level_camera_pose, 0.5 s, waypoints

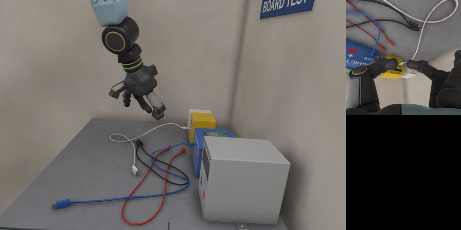R -50 255 841, 33 88 34, -60 -9 80, 19, tips 0 -24 157, 30 122 159, 0 18 158, -30 123 158. Camera 378, 2 29 96, 100 -7 0
R488564460533588534440491580019t500500500i500500500m500500500r500500500

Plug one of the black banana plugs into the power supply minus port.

R485568461519592535416497554022i500503498m500504501r500502500
